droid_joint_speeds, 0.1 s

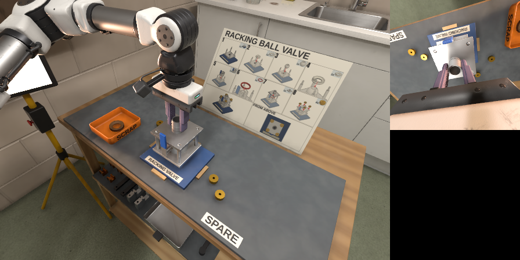R joints -24 108 79 112 69 93 97, 596 -252 152, 0 0 -100, 13 99 0, 29. Torso joints 508. Camera 263 -472 504, 65 33 -69, 49 -87 5

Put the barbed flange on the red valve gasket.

[0.00, -0.03, 0.04, 0.03, 0.04, -0.03, -0.01, 1.00, 0.000]
